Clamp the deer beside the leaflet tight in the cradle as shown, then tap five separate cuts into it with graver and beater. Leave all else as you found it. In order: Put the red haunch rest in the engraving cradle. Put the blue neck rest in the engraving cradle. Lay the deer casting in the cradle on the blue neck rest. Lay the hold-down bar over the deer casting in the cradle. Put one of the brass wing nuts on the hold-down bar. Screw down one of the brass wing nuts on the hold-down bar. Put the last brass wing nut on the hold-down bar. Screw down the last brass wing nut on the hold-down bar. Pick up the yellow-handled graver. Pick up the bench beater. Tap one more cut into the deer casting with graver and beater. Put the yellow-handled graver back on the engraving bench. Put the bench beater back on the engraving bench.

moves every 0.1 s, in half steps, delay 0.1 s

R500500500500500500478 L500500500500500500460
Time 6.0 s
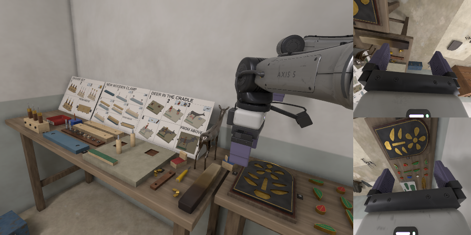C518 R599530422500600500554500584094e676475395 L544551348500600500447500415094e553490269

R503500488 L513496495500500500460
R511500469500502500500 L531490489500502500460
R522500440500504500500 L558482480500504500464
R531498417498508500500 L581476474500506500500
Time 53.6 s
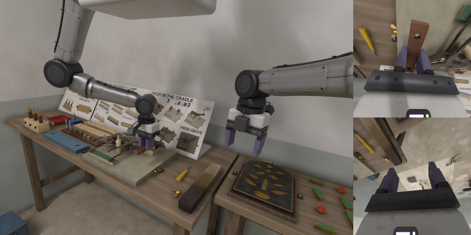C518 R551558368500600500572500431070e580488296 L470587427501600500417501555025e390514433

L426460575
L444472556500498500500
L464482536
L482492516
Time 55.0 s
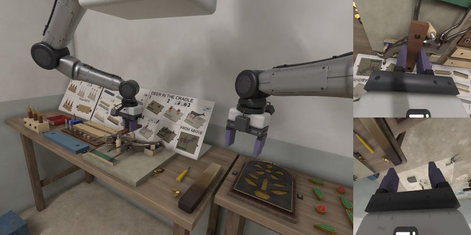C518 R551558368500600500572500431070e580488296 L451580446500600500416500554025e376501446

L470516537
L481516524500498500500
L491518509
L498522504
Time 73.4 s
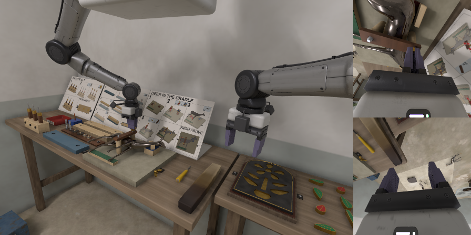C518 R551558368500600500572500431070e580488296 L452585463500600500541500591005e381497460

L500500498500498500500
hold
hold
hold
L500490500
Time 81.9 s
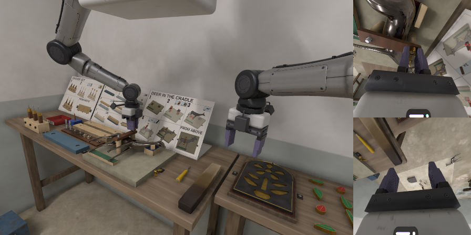C518 R551558368500600500572500431070e580488296 L452586463500600500540500592016e382498461

hold
L500500500
hold
hold
hold
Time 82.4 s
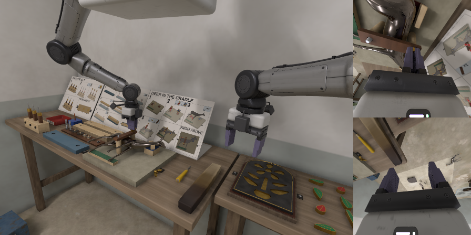C518 R551558368500600500572500431070e580488296 L452586463500600500540500592003e382498461

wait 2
L500500500500542500500
L500500500500582500500
L500500500500600500500
L500500500500600500500
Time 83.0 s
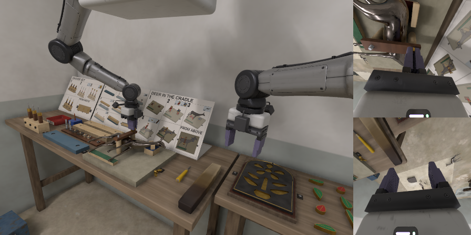C518 R551558368500600500572500431070e580488296 L452586463500600500571500571003e383495466

L500500498500600500500
L500500498500600500500
L500500498500600500500
L498500498500600500500
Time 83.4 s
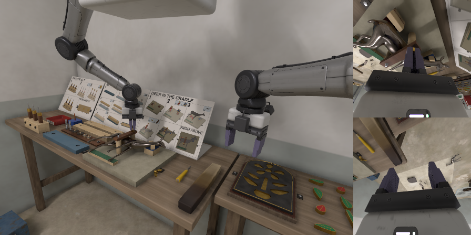C518 R551558368500600500572500431070e580488296 L452586463500600500600500506003e386492473

L498500498500600500500
L498500498500600500500
L498500498500602500500
L498500500500602500500
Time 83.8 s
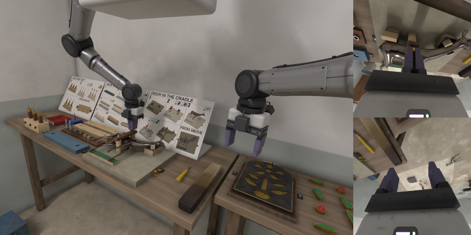C518 R551558368500600500572500431070e580488296 L452586463500600500579500439003e390489479

L498500500500602500500
L496500500502598500500
L496500500502566500500
hold
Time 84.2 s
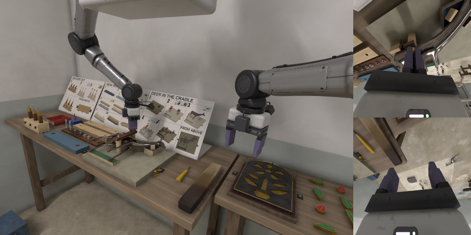C518 R551558368500600500572500431070e580488296 L452586463500600500523500403005e393486484

hold
L496500500500510502500
hold
hold
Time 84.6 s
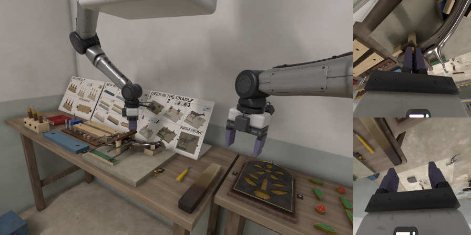C518 R551558368500600500572500431070e580488296 L452586463500600500521500402006e393486484

L496500500500508500516
hold
hold
hold
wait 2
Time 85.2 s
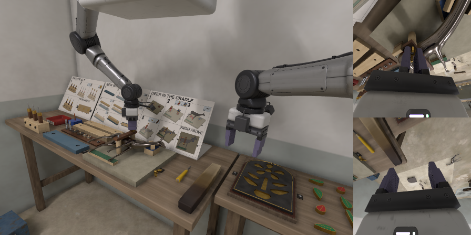C518 R551558368500600500572500431070e580488296 L451586463500600500519500402021e393486484

L502496500
L502480500
L500462500500496500500
L502456500500474502500
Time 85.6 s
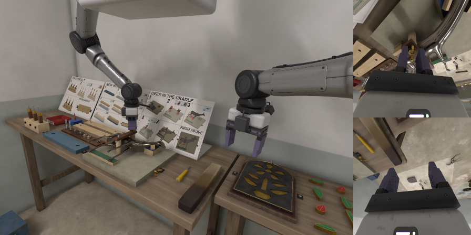C518 R551558368500600500572500431070e580488296 L452583463500600500518500402022e392484485

L504462496498448504503
L507472491496426504500
L510480485496416504500
L512488485497412506500
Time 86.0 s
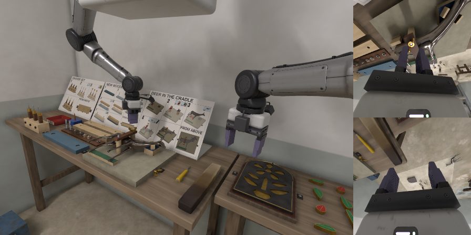C518 R551558368500600500572500431070e580488296 L453576462499600498555499417022e389484483

L514494483497410506500
L514498483497408508500
L514500483499408508500
L514504483499410508500
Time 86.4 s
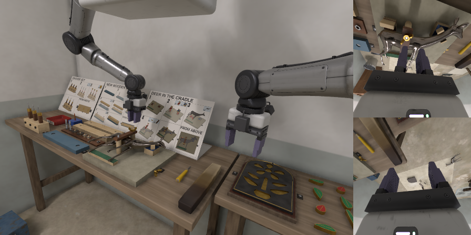C518 R551558368500600500572500431070e580488296 L455574458496600494595501468025e388489478

L512506483499410508500
L512506483501410510500
L514506483501410510500
L514506483503410508500
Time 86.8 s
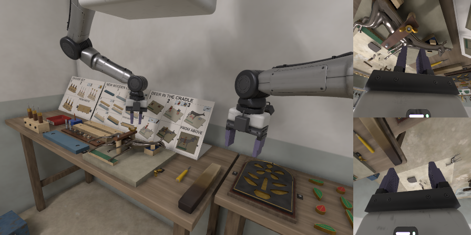C518 R551558368500600500572500431070e580488296 L458576455495599491594508532025e388495472

L512506483503410510500
L512508483503410510500
L514510483503410510500
L514510483503410510500
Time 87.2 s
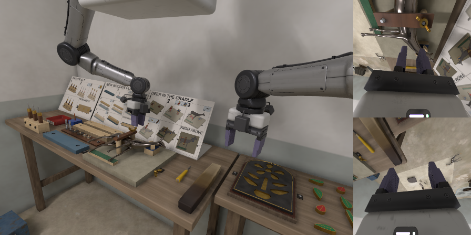C518 R551558368500600500572500431070e580488296 L461577451494599489554512583025e388501464

L514510483505410511500e506528460
L514510481505410511500
L514510481505410511500
L514512479505410511500
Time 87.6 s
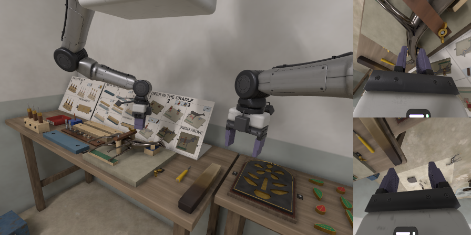C518 R551558368500600500572500431070e580488296 L464579447494599488483511598025e389507454

L514512479507410511500
L516512480507410511500
L516512478507410511500
L518514478507410509500
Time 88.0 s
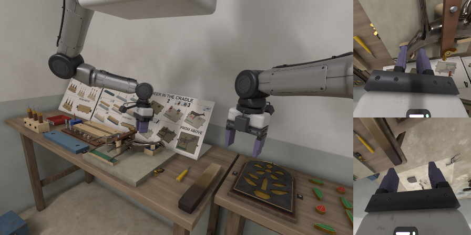C518 R551558368500600500572500431070e580488296 L467582444494599488432504573025e392514440

L519516476509410509500
L519518472509410507500
L521518470509410507500
L524520466510410505500
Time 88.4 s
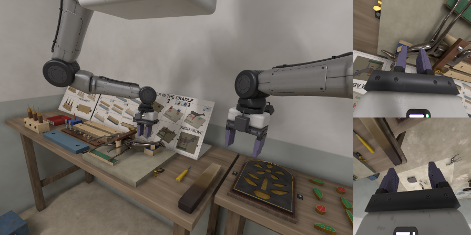C518 R551558368500600500572500431070e580488296 L471585438495599490401497517025e397519422

L528522465510410503500e540512404
L533526455510410503500e547508400
L536532449510412501500
L543536438510418499500
